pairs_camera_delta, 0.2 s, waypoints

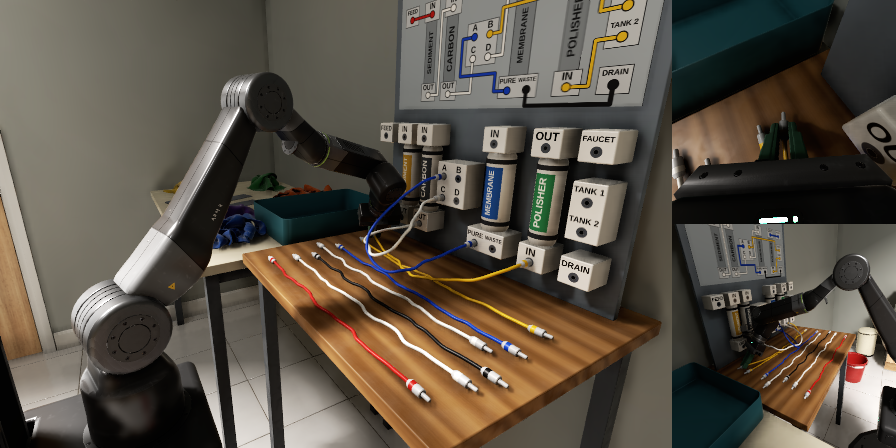R 113 26 1107, -5 55 83, 100 -4 9, 12. Base. Camera 1171, -1 -96 -29

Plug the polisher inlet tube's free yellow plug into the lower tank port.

position x=-10 y=-35 z=-21 rotation rx=+0.0 ry=+0.0 rz=-0.2 grip=-12 | base forward=+1 left=+0 turn_left=+0.1
